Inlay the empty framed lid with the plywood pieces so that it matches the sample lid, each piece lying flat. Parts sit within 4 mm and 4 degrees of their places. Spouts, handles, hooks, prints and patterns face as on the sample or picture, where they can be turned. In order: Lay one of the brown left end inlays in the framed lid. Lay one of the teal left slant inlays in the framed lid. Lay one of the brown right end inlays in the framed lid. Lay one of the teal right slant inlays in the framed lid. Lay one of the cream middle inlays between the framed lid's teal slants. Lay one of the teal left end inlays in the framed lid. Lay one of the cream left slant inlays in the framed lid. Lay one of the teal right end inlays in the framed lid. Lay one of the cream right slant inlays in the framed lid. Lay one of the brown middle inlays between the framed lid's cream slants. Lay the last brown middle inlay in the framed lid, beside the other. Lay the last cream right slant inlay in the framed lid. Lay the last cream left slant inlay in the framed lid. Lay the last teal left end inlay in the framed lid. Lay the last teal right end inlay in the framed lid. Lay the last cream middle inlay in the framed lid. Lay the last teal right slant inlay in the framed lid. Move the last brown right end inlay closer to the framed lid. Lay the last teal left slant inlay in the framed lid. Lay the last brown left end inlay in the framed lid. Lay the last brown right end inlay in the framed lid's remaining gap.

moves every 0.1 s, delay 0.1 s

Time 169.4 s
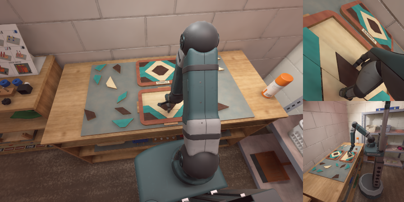C557 R526703367502598481494519598042t515507624i515586625m506543574e531559334 E487557

Ri501499501
R500500501t500499500i501500501
R500499503
R499494503i501501500
R499484502i500501500
R508477500502500499500
R523477499504499497500
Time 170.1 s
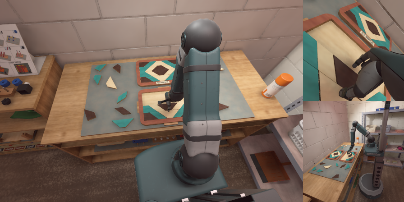C557 R527697368503598482494518598043t515507624i516587626m506543574e532554330 E487557

R536482499505499494500
R545487500506499492500
R549492500507499491500
R550495500507499490500
R551497500506498489500
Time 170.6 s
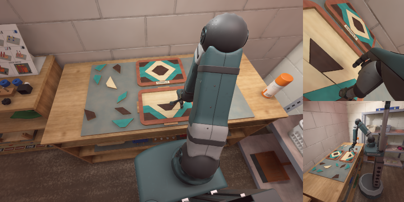C557 R548690368515599493494508599044t515507624i516587626m506543574e541549325 E487557

R551499499506498488500
R552500499505499487500
R551500500504499487500
R551502500504498486500
R551503500503498485500
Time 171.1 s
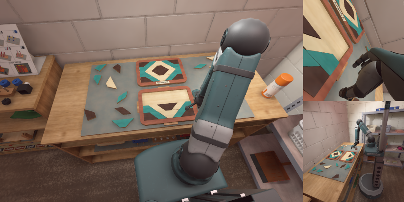C557 R575690369537593502492501600044t515507624i516587626m506543574e555552325 E487557

R550505499502499485500
R550506500502499485500
R549509500501498485500
R548512500500498485500
R539517500500499488500
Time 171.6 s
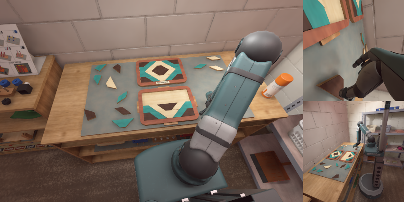C557 R602693369561579507488500599044t515507624i516587626m506543574e569560326 E487557

R523522499500499493500
R509520499500500496500
R502510499
hold
R500499500500500500500
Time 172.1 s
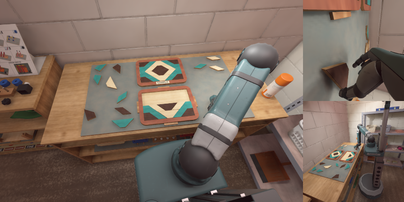C557 R611701369568573508487502599044t515507624i516587626m506543574e577572329 E487557

hold
R500504501
R499511500500500501500
R499514500
R499513500500500501500
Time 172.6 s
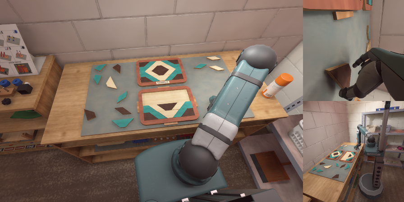C557 R611705369568573507487502599044t515507624i516587626m506543574e578575331 E487557

R499509500
hold
R500501500i500500499
hold
hold
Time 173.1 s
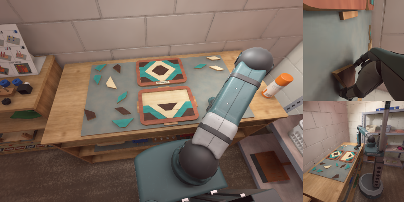C557 R611707369567573507488502599043t515507624i515587625m506543574e579577332 E487557

Rt500504500i500494500
hold
Rt500504500
Rt500504500i501495500
Rt500504500
hold
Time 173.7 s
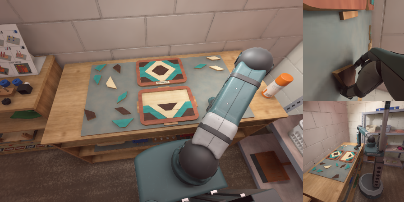C557 R611707369567573507488502599036t515512624i515582625m506543574e578577332 E487557

Rt500499500i500498500
Rt500503500i501494500m500500499
Rt500508499i501490499m500500497
Rt500510499i501489499
R501500499500502504500t500511499i501488499m500500497
R502499500499506509500i501488499m500500497
R502498501499507510500m500500497
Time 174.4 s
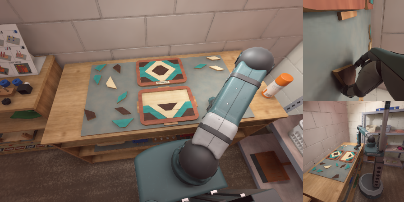C557 R611707369563578504492501600033t515513624i515580625m506544570e578575331 E487557

Rt501510499m500500497
Rm500500497
hold
Rm500500497
R501500500500503504500
R502499501500507509500
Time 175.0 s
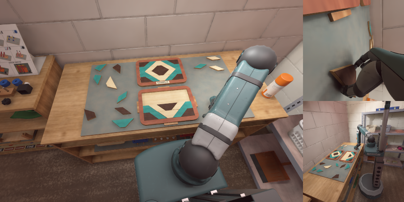C557 R611707369559581502495501600033t515513624i515580625m506544566e578574330 E487557

R503499501500510512500m500501498
R503499501500512513500
R502499500501513513500
R503500500501513513500
R503500500502514512500
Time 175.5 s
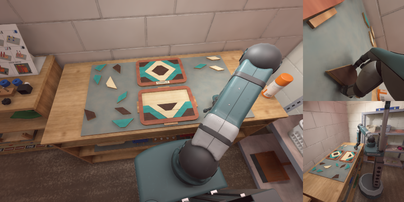C557 R612706369541591493513501599034t515513624i515580625m506545563e578571328 E487557

R503500500503514511500
R503500500503514511500
R503500500503514510500
R503500499504515510500
R503501499504515510500
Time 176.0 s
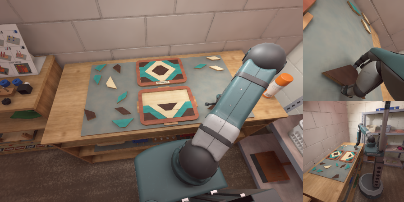C557 R612706369519598491538502592034t515513624i515580625m506545563e579569326 E487557

R502501499505515509500
R502501498505515508500
R503501498506515508500
R503501498506515508500
R502501498506515507500
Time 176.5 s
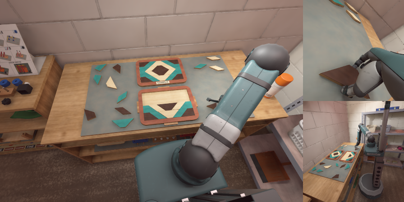C557 R612706369500600498562501578034t515513624i515579625m506545563e580569325 E487557

R501501498507515507500
R501501498508515507500
R501501498508514507500
R501501497508514506500
R501501497509514506500
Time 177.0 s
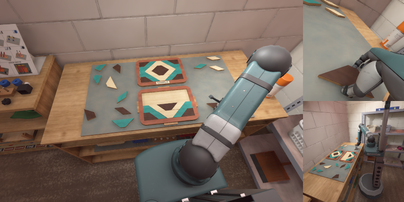C557 R612706369488598515583502556034t515513624i515580625m506545563e582570324 E487557

R500501497510514506500
R500501497510514505500
R500496498508510504500t502511499
R500485499504505502500
R500471500
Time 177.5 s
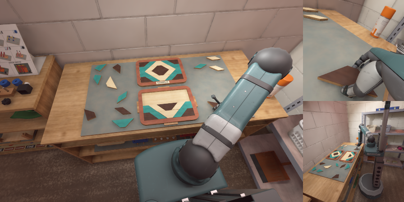C557 R612705368485593534593502536034t515513624i515579625m506545563e583569323 E487557

R500460500
R489460502498496500500
R470469506496490499500
R456479509494485499500
R451488511493483499500
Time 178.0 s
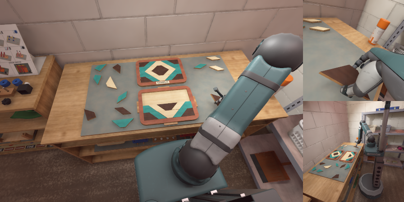C557 R604687370483594529589503545034t516513624i515579625m506545563e570553317 E487557

R450493511494482498500
R450495510494482498500
R450497510494482499500
R450498510494482499500
R452499511495482498500
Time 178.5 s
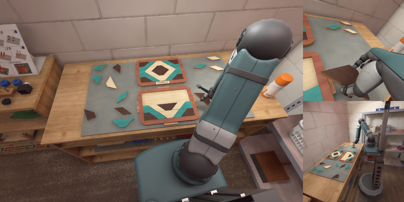C557 R581684373479597513572506569034t516513624i515579625m506545563e560549318 E487557

R452500510495482498500
R452501509495482498500
R452501510495482498500
R452502510495482498500
R453503509496482498500
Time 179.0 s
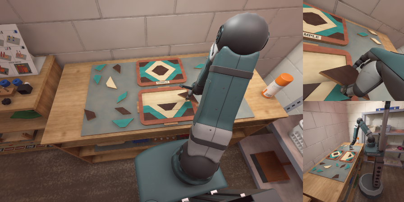C557 R554684378483598495543512590034t516513624i515579625m506545563e545547322 E487557

R453504508496482497500
R453506508496482497500
R454511507496483497500
R458518507497484498500t499510499
R469525505498489498500
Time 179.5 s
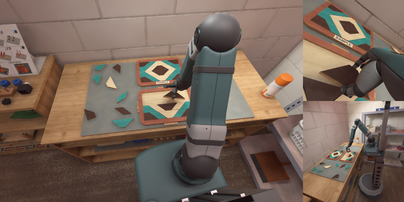C557 R533687381491598484515517597034t516513624i515579625m506545563e536550326 E487557

R484529502499495499500
R495523500
R499510500
hold
hold
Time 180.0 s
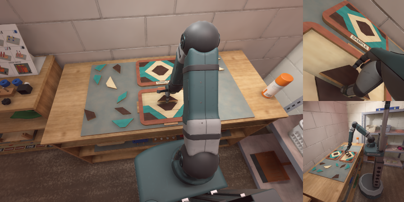C557 R525699382494598481504519598034t515513624i515579625m506545563e531559334 E487557

hold
R499506500
R498511500
R499511500500501500500
R500507501
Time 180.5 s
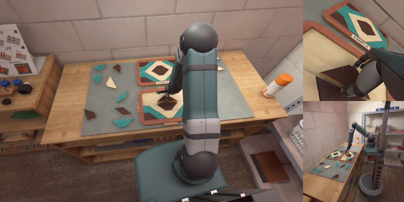C557 R524702382494598481505519598034t515513624i515579625m506545563e531561336 E487557

R500504500
hold
R500500500500500500500
R500499500
hold
hold
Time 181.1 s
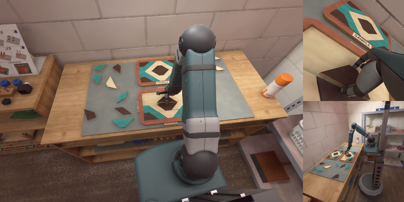C557 R524703382494598481505519598034t515513624i515579625m506545563e531562337 E487557

Rt500505500i500495500
Rt500501500i500499500
Rt500498500i500502500
Rt500496500i500504500
Rt500495500i500504500
hold
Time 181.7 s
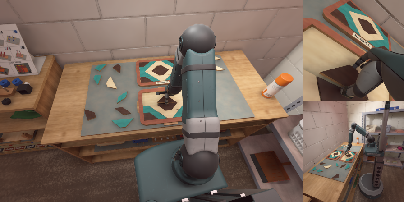C557 R524703382494598481505519598039t515509624i515583625m506545563e531562337 E487557

Rt500498500i500502500m500499505
Rm500500506
R500500499m500500506
R500500497m500500506
R500500496
